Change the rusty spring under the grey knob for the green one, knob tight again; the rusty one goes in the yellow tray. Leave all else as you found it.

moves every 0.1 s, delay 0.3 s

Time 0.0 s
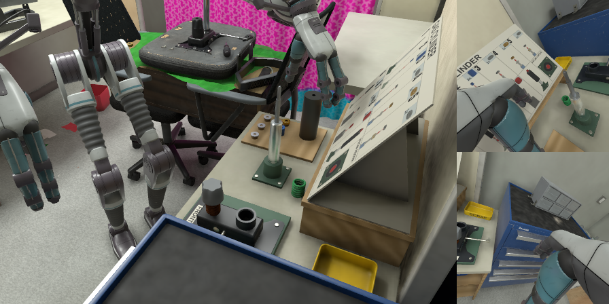C538 R421596360499600500554501416119t521486652i530630654m506630655e301586393 L546608449500600500446500584119t521513652i530370654m506370654e548599576

hold
B500498501
B500494505
B500488510
B501482515
B501477519
B501472522
B501468525
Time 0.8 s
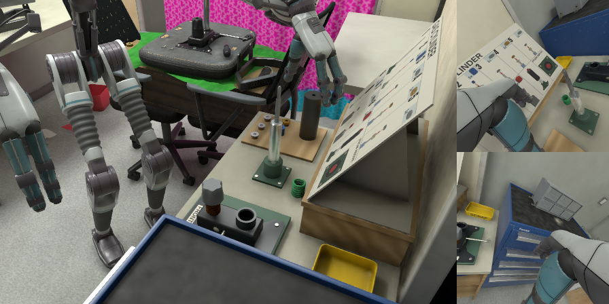C538 R422596359499600500556501417119t521486652i530630654m506630655e301586388 L545608451500600500444500583119t521513652i530370654m506370654e543599578

B502465528
B502464530
B502464530
B502464529
B502465528
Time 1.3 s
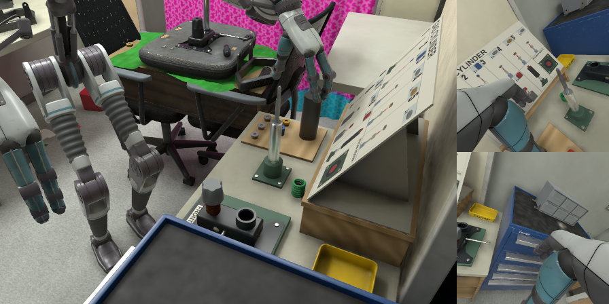C538 R424596352499600500564501423119t521486652i530630654m506630655e302586369 L538608455500600500436500577119t521513652i530370654m506370654e525599581

B501467527
B501471524
B501475520
B501480516
B501486512
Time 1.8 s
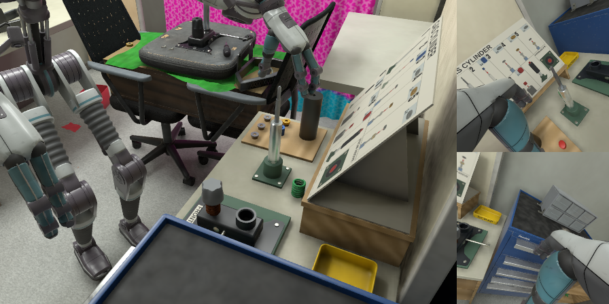C538 R428596345499600500571501430119t521486652i530630654m506630655e304586350 L530608459500600500429500570119t521513652i530370654m506370654e505599584

B500492507
hold
hold
hold
hold
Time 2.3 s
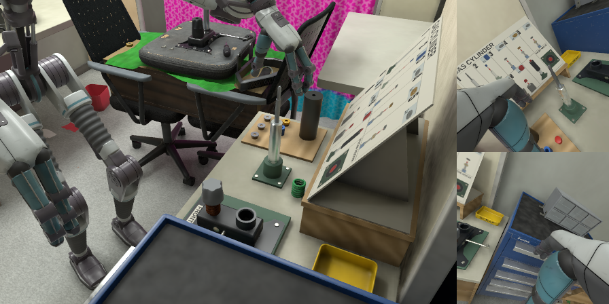C538 R430596342499600500574501433119t521486652i530630654m506630655e306586343 L528608460500600500426500567119t521513652i530370654m506370654e497599584

hold
hold
hold
hold
R502486502500503500500t500502501i500498501m500497500
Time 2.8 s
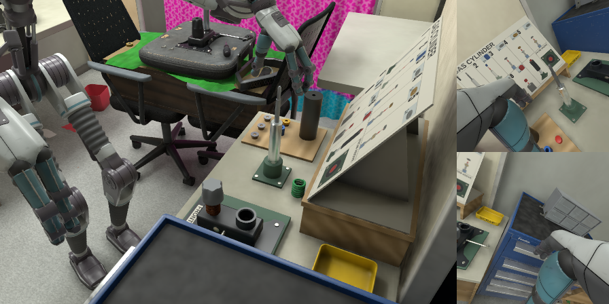C538 R430596342499600500574501433119t521486652i530630654m506630655e306586343 L528608460500600500426500567119t521513652i530370654m506370654e498599584

R504475503500507499500t500506501i500494501m500494500
R507476505499511499500t500509501i500491501m500491500
R509486506500513500500t500510501i500490500m500489500
R510490507500514501500t500511500i500490500m500489500
R510490506500514501500t500511500i500490500m500489500
R509491507500513501500t500511500i500490500m500489500
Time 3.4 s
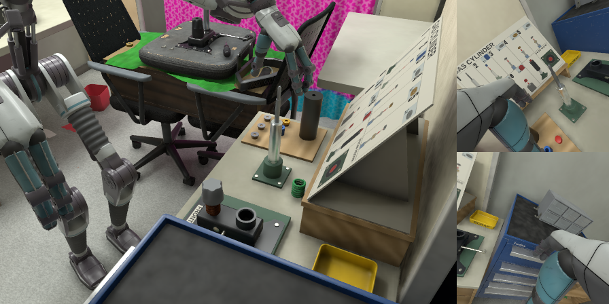C538 R432587344500600500564500423105t522495653i530620655m506621654e316586341 L528608460500600500426500567119t521513652i530370654m506370654e498599584

R509491507500513500500t500510500i500489500m500489500
R510491507500513500500t500511500i500489500m500489500e522476489
R510493507500514501500t500510500i500489500m500489500e512452482
R508495506500514501500t500510500i500495500m500495500e507441482
R508497507500514500500t500502500i500495500m500495500e507444485
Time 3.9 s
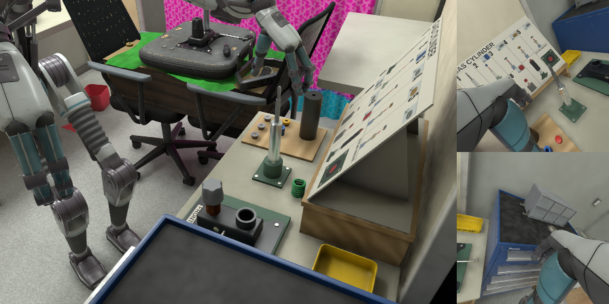C538 R437583348500600500545500411075t522510653i530605655m506606654e331583338 L528608460500600500426500567119t521513652i530370654m506370654e498599584

R508498506500515500500t500502500i500496500m500496500e510445488
R508498506501515500500t500498500i500499500m500499500e513447491
R509498506501514500500t500505499i500497499m500499499e515449494
R508498506501514500500t499500500i500499500m500499500e517453497
R509497506500516500500t500501500m500499500e523453500
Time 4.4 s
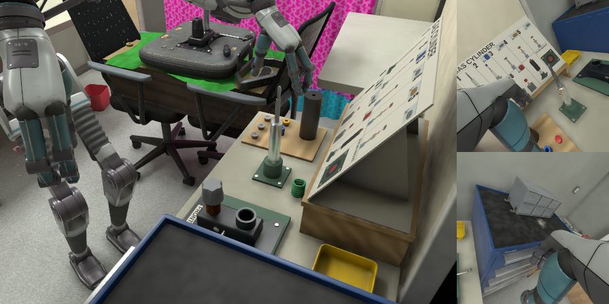C538 R441581351499600499519500402056t522519653i530595655m506595655e337554330 L528608460500600500426500567119t521513652i530370654m506370654e498598584

R511499508500520500500t500505500i500496500m500498500e528450502
R513500509501523500500t500501500i501500500m500499500e534448506
R514499510501524500500t500501500i500501500e536450509
R514499510500524501500e537456512 Le499497501
R518499513500532501500e549455518
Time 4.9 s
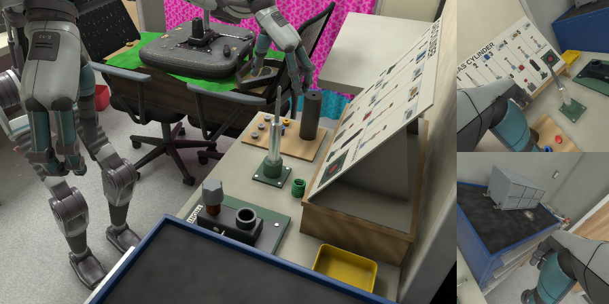C538 R447581354500600500483500401050t521523653i530592655m506594654e350528331 L528608460500600500426500567119t521513652i530370654m506370654e498599584

R523502517501543501500e558457524
R530499521500551500500e563454532
R532500522500555501500e559472530
R531500522501556501500e550497522
R530504521501556500500e540511515
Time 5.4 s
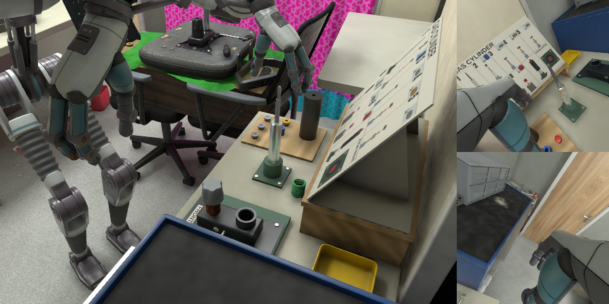C538 R455581361500600501432501427052t521522653i530594655m506594654e376505341 L528608460500600500426500567119t521513652i530370654m506370654e498598584

R529509520501556500500e530516510
R529511520502556500500e521516506
R528515520502555499500
R526519520501555499500
R523524517502556499500
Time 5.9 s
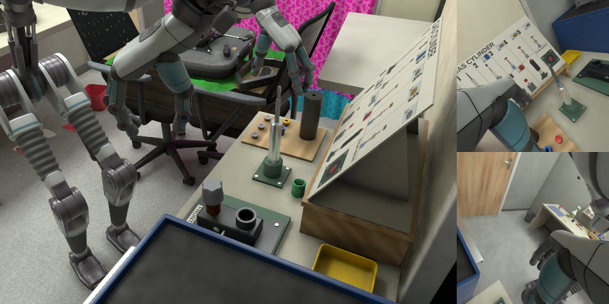C538 R473583373500600499405500530052t521522653i530594655m506594654e396507350 L528608460500600500426500567119t521513652i530370654m506370654e498598584

R520527514502556499500e481516485
R517530511502556498500e471511482
R514533510501556498500e465507481 Le500498500
R510540508501555498500e463506482
R508547507501552497500e469503486
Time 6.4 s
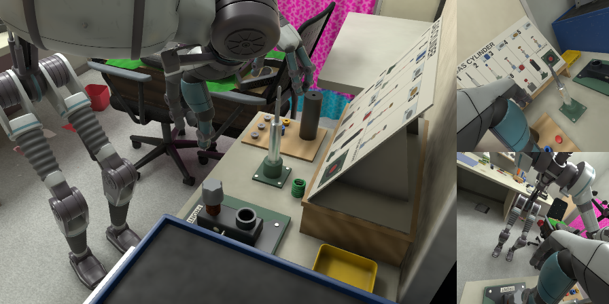C538 R484594381498600498465501594052t521522653i530594655m506594654e391514345 L528608460500600500426500567119t521513652i530370654m506370654e497598584

R506547505502540497500
R503540503501523497500
R501529502501509497500
R500513501
R500503500500500499500
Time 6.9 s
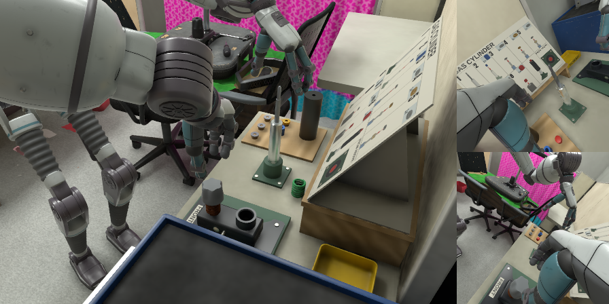C538 R489616384498600500549501587052t521522653i530594655m506594654e381515340 L528608460500600500426500567119t521513652i530370654m506370654e498598584

hold
hold
R499504500i500499500
R499509498
R499516498
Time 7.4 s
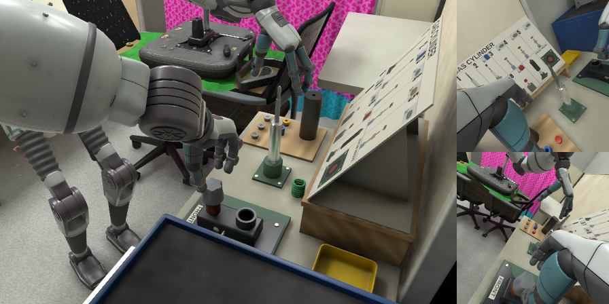C538 R489621384499600500553501585052t521522653i530594655m506594654e380517340 L528608460500600500426500567119t521513652i530370654m506370654e498598584

R500520498
R500520499
R500516500t500505500i500496500m500499500
R500510500t500502500i500498500
Rt500503500i500498500
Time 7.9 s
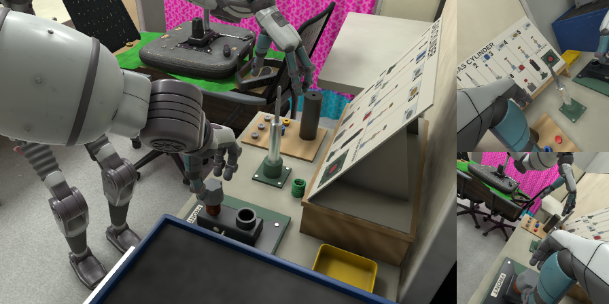C538 R488628383499600500553500585051t521522653i530593655m506594654e382522339 L528608460500600500426500567119t521513652i530370654m506370654e498598584

Rt500509499i500494499m500496500
R500500500t500501500i500498500m500498500
Rt500499500i500495500m500496500
Ri500501500m500494500
Rm500491500
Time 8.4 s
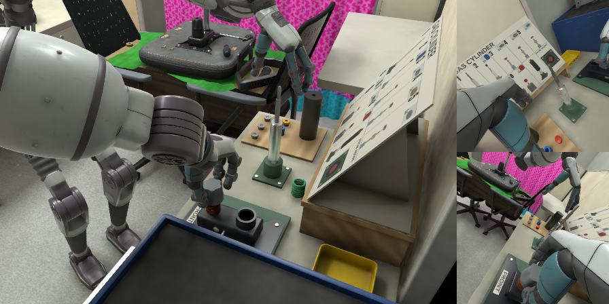C538 R488632383500600500553500585043t521527653i530588654m506591654e382524339 L528608460500600500426500567119t521513652i530370654m506370654e498598584

Rt500507499i500495499m500499500
Rt501520496i500487497m500498498
Rt503531492i500480495m500495497
Rt503531491i500480495m500492497
Rt503531491i499478494m500491497
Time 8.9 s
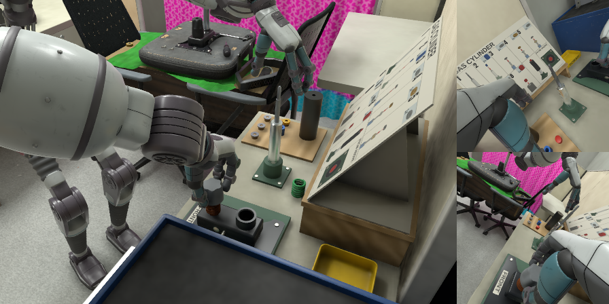C538 R488632383500600500553500585040t521526653i530587654m506586654e382524339 L528608460500600500426500567119t521513652i530370654m506370654e498598584

Rt502527493i499480495m500492498
Rt502521495i499484496m501495499
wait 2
R500500500500489499500
R500500500500475499500
R501500500500461500500
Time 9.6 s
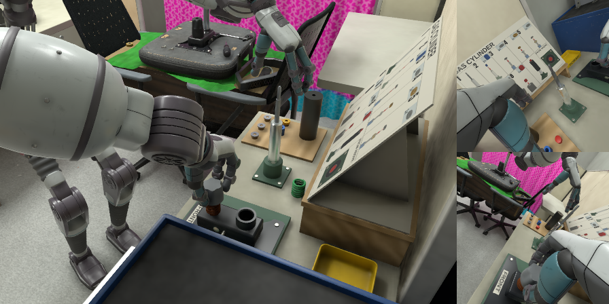C538 R488632383500600500553500585037t521529653i530586654m506585654e382524339 L528608460500600500426500567119t521513652i530370654m506370654e498598584

R501501500500450501500t503525494i499482496m500494498
R501501500499445501500t503528492i499480494m500493497e548514524
R500501501499444500500t503531491i499478494m500491497
R500501501499444500500
R500501501499444501500e546499532
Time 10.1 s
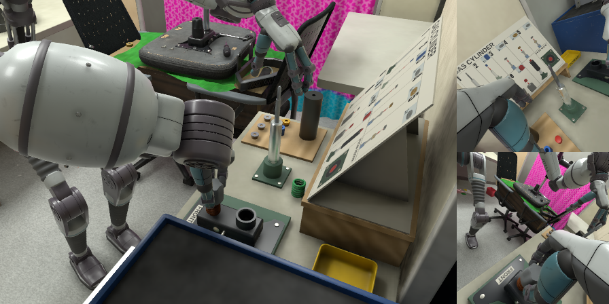C538 R488632383501600501493499600036t521529653i530587654m506585654e396534345 L528608460500600500426500567119t521513652i530370654m506370654e498598584

R500502501498444501500m501492498
R500502501497444500500
R500502501498443500500
R500502501498443500500e518483518
R499502501498444500500
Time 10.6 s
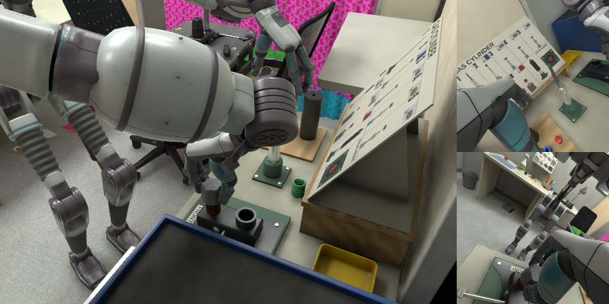C538 R488631383501600501412500547036t521529653i530586654m506585654e416534358 L528608460500600500426500567119t521513652i530370654m506370654e498598584

R499502502498444500500
R499502501499444499500e499475503
R499502501499443499500
R498503501499443499500e481493484
R499502500500444499500e469506472
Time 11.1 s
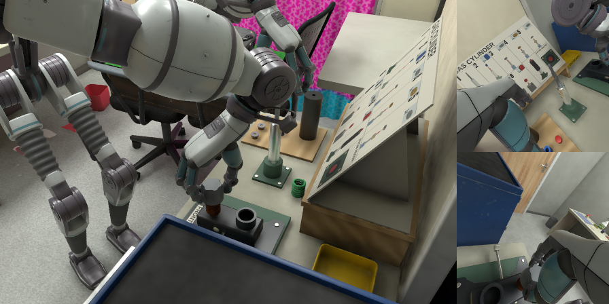C538 R489631383500600501414500450036t522529653i530586654m506584654e420524364 L528608461500600500426500567119t521513652i530370654m506370654e498598584

R499502500500444499500
R499502500500444499500
R499502500500444499500
R499502500501444499500
R498502500501443499500
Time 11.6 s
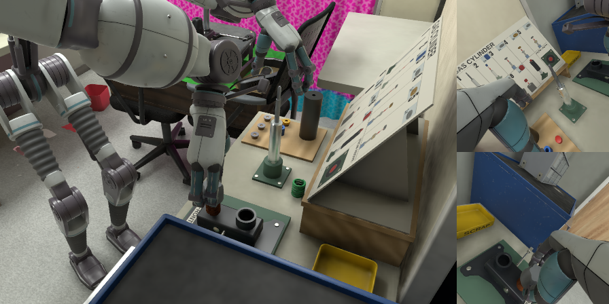C538 R489631383499600500498500400036t522529653i530586654m506584654e407519354 L528608460500600500426500567119t521513652i530370654m506370654e497598584

R498501500501443499500e453488478
R499502500501445499500e460487484
R499502500502447499500t502526493i500482495m500494498
R499501499502455499500t501510498i500493498m500498499e478488494
R499502500502466499500t501500500i500501500m500501500e486493496
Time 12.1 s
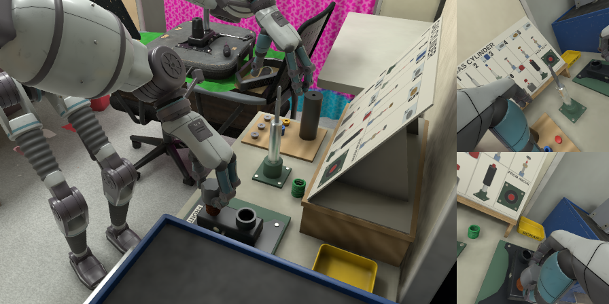C538 R489631383499600498589500454036t521529653i530586654m506584654e387511344 L528608460500600500426500567119t521513652i530370654m506370654e498598584

R499501500501481500500t500499500e491501496
R499501500501494500500i499501500m500501500
R500501500501505500500t499499500m500501500e489521490
R500500500501514500500t499498500i500502500m500503500e487534487
R499500499501527500500t500494500i500506500m500507500
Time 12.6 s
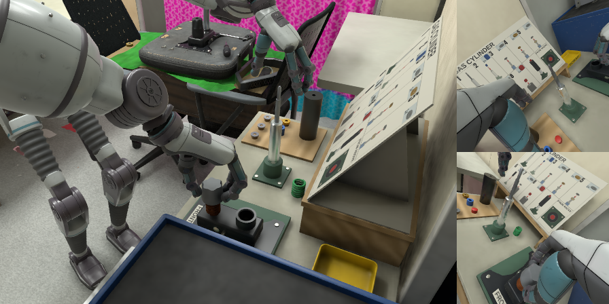C538 R488631383500600499600500503040t522527653i530588655m505586654e380509341 L528608460500600500426500567119t521513652i530370654m506370654e498598584

R499500500501538500500t500491500i500511500m500510500
R500500501500548500500t500491500i500513500m500511501e523523505
R501500502499554500500i500507500
R502500502499557500500i500501500e548513519
R501500501499557500500
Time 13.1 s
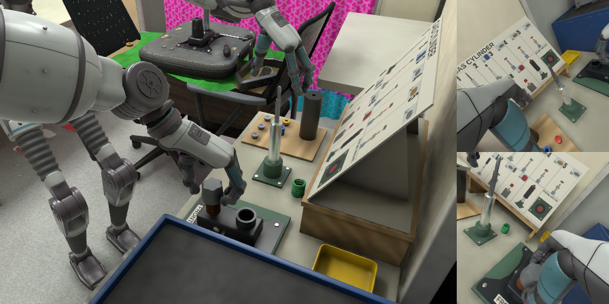C538 R488632383499600501587501450059t521518653i530599655m505596654e380524338 L528608460500600500426500567119t521513652i530370654m506370654e498598584

R500501501499557501500e549513525
R500501500499557502500e547511527
R501500501499557502500
R501501502499557502500e538508526
R501501501500557502500e534506525
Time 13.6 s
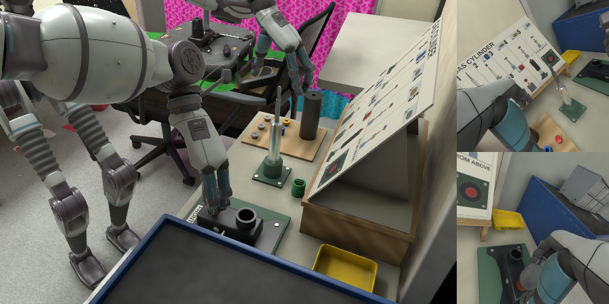C538 R488631383501600501502501400064t521516653i530600655m505600655e402532348 L528608460500600500426500567119t521513652i530370654m506370654e498598584

R501500500500557502500e527506521
R500500500500557502500e518507515
R501499500500556501500
R501499500500557501500e503518502
R501501500501557501500
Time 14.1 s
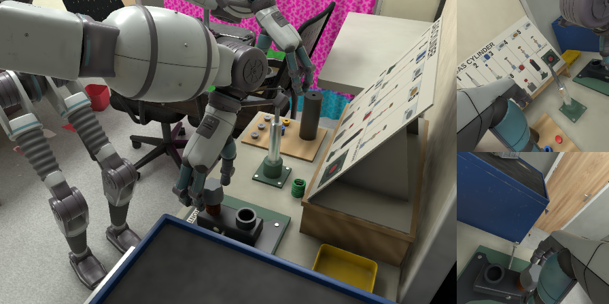C538 R488632383501600500415501448064t521516653i530600655m505600655e416537359 L528608461500600500426500567119t521513652i530370654m506370654e498598584

R501500499501557500500
R500500499501557500500e480513484
R500499499501557500500
R501499499501558500500t500502500i500499500m500498500
R501499499501558500500t500504500i500498500
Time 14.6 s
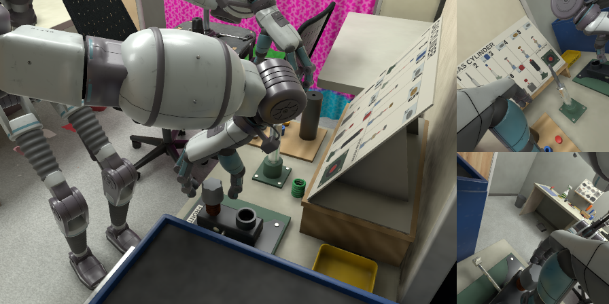C538 R488632383500600499407501536064t521516653i530600655m505600655e412546355 L528608460500600500426500567119t521513652i530370654m506370654e498598584

R501499499502557499500t501508500i500496500m500497499e449500470
R500499500502557498500t500502500i500498500m500497500
R500499500501557499500t500502500i500498500m500498500
R500497500501550499500t500510499i500493499m501495499
R500498500502540498500t500502500i500497500m500498500
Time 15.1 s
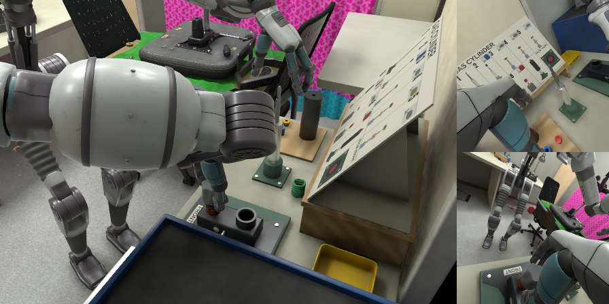C538 R488632383499600499484501599056t521521653i530597655m505597654e390547341 L528609460500600500426500567119t521513652i530370654m506370654e498598584

R501499501502526498500t500504500i500495500m500495500
R501499500501512498500t500503500i500495500m500493500
R501500500500504499500t500508500i500491500m500490500
Rt500510500i500489500m500490500
Rt501509498i500494499m500499499
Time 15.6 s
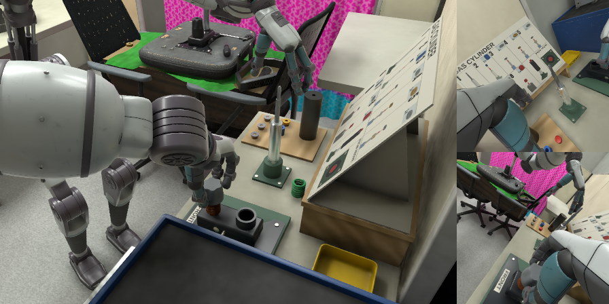C538 R488631383499600500551501586046t521525653i530592654m506592654e375542335 L528608460500600500426500567119t521513652i530370654m506370654e498598584

Rt502521494i500488496m500497497
R500501499500499500500t503531490i500482494m501494496
R500500500500489500500t502524493i499485496m501495498
R501500501500477499500t501521495i499484497m500493499
R501500501500463500500t502520495m500493499e531513512
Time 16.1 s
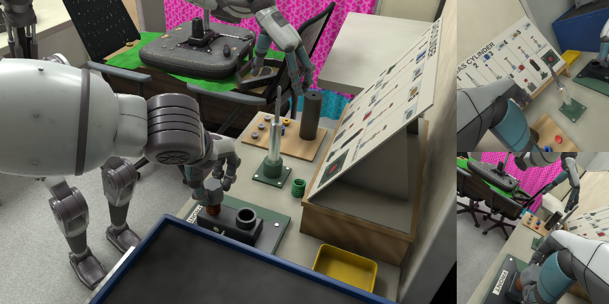C538 R488631383500600500553500585037t522530653i530588654m506586653e375542335 L528608460500600500426500567119t521513652i530370654m506370654e498598584

R501500500499451500500t502524494i499482496m500492498
R501501501499445500500t503528492i500480494
R501501501499444501500t503531491i500478494m501491497
R500501501499444501500
R500501501498443501500i499479494e547493530
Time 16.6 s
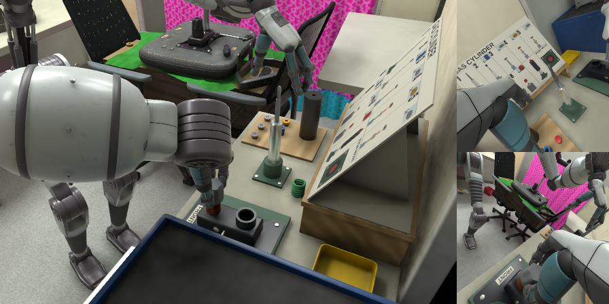C538 R488631383501600500496500600036t522530653i530588655m505585654e391548342 L528608460500600500426500567119t521513652i530370654m506370654e498598584

R500502501498443501500
R500502501498444501500
R499502501498444500500e525485519
R499502501498443500500
R499502501498443500500
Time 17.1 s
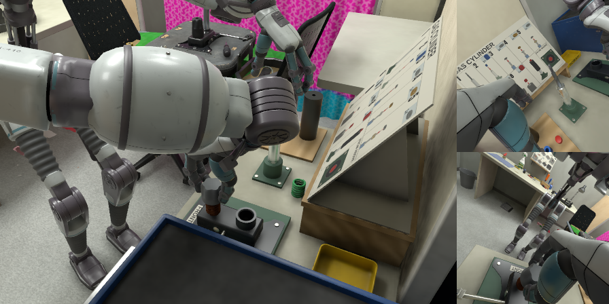C538 R489631383501600502408500540036t521530653i531587654m506585654e412546355 L528608461500600500426500567119t521513652i530370654m506370654e498598584

R499502501498444500500
R499502501498444499500e498475499
R499502500499443499500
R499502500499443500500
R499502500499444499500e480473487
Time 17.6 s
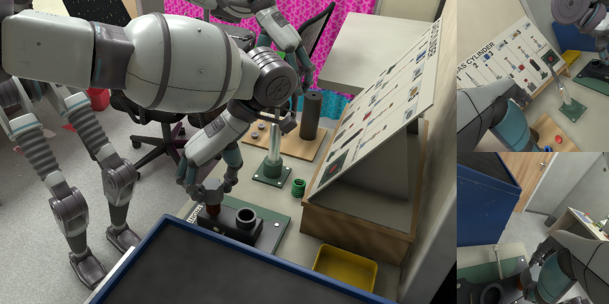C538 R489631383500600501412500452036t522530653i531587654m506585654e417535359 L528608461500600500426500567119t521513652i530370654m506370654e498598584

R499502500500444499500
R499502500500444499500
R499502499500443499500e463478479
R499502499500443499500
R499502500500444499500
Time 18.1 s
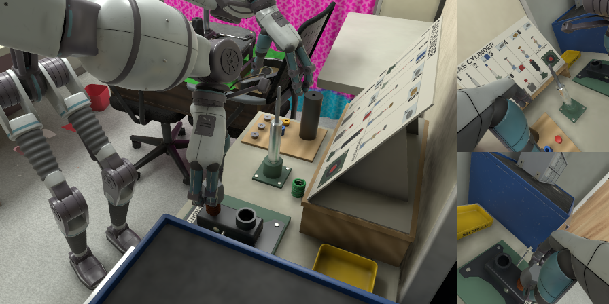C538 R489631383499600500495500400036t521530653i531587654m506585654e406522352 L528608461500600500426500567119t521513652i530370654m506370654e498598584

R499502499501444499500t504532490e453489478
R499502499501444499500
R499502500501446499500t504527492i499483495m500493498e468484490
R499502500501454499500t501512498i499493499m500497500e479487495
R500502500501464499500t499500500i500499500m501500500e484494495
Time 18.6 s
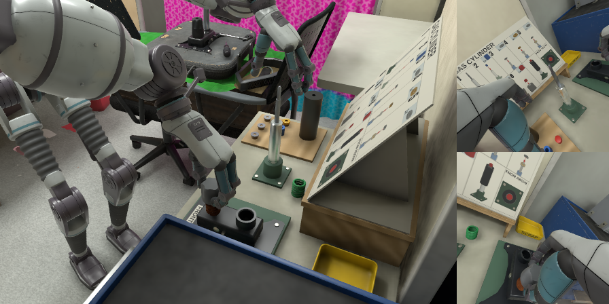C538 R488631383499600499582501443036t521530653i531587654m506585654e385514342 L528608460500600500426500567119t521513652i530370654m506370654e497598584

R500502499502479499500t499499500i501500500m500501500e491503496
R500502500t500499500i501500500e491509494
R500501500501505500500i500501500m500501500e490522491
R500500500500513500500t500499500i499502500m500502500e487532488
R500499499500525500500t500494500i499507500m500507500
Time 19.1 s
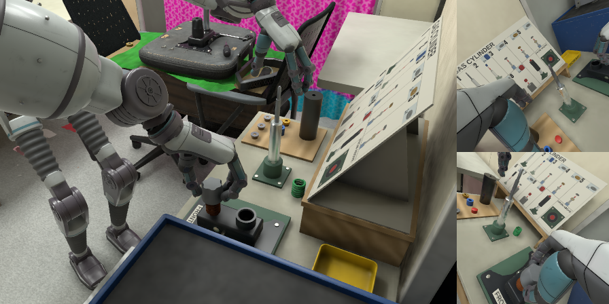C538 R488631383500600499600500503039t521527653i531588654m506586654e378511340 L528608460500600500426500567119t521513652i530370654m506370654e498598584

R499500499500538500500t500490500i499510500m500510500
R500500500500548500500t501489500i500512500m500511500e521522504
R501500501500554500500t501494500i500506500
R502500502499556500500i500502500e547514518
R501501502499557501500i500499500
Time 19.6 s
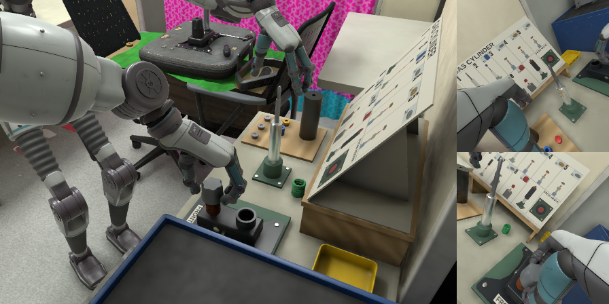C538 R488631383499600501592501460055t521520653i530596655m505594654e378526337 L528608460500600500426500567119t521513652i530370654m506370654e498598584

R501501501499557501500e553511527
R501500500499557501500e548509527
R500500501499557502500e546508529
R500501501499557503500e543499530
R501500501499557502500e538493529
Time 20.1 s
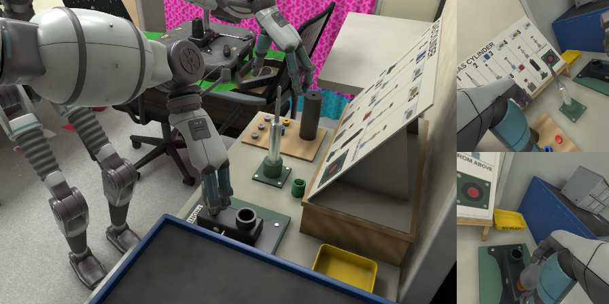C538 R489631383501600502504502400063t522516653i530600655m505599654e401534348 L528608460500600500426500567119t521513652i530370654m506370654e498598584

R501500501500557501500
R501499500500557501500e515516512
R500501499501557502500e511515509
R501499499501557501500
R501499500501557501500
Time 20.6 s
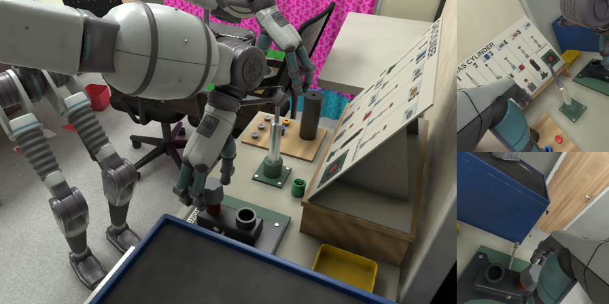C538 R488631384501600500422501438063t522516653i530600655m505599654e416537358 L528608461500600500426500567119t521513652i530370654m506370654e498598584

R500500500501557501500
R500500499501557501500e481513485
R501500498501557500500
R501499499501557500500t500501500i500499500
R500499499501557499500t500502500
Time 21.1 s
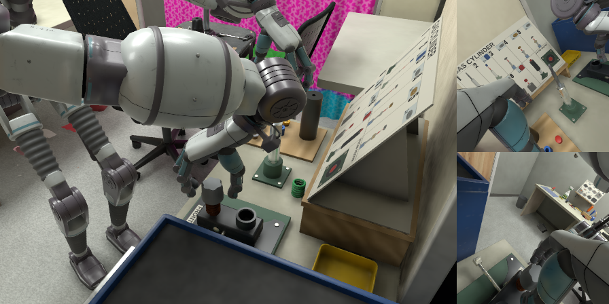C538 R488631384500600499410500544063t522516653i530600655m505599654e412545355 L528608460500600500426500567119t521513652i530370654m506370654e498598584

R500499499501558499500t500507500i500496500m500498500e451500470
R500498499502558499500t500502500i500498500
R500498500502557499500t500504500i500495500m500496500
R501498500502550498500t500503500i500495500m500496500
R501498500501542498500t500504500i500495500m500495500
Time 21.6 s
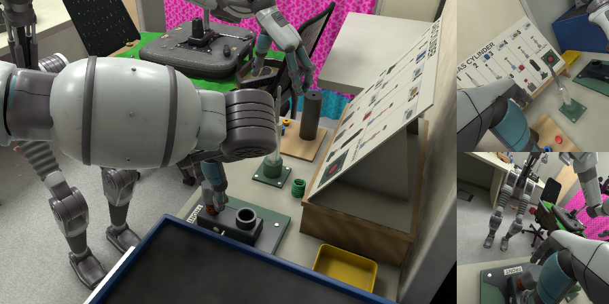C538 R488632383499600498492501600057t522520653i530597655m505598654e391547342 L528608460500600500426500567119t521513652i530370654m506370654e498598584

R500499500501527498500t499507500i500493500m500493500
R501499500501513498500t499509500i500492500m500491501
Rt500510500i500490500m500489500
Rt500502500i500498500m501500500
Rt501513496i499491497m500500498
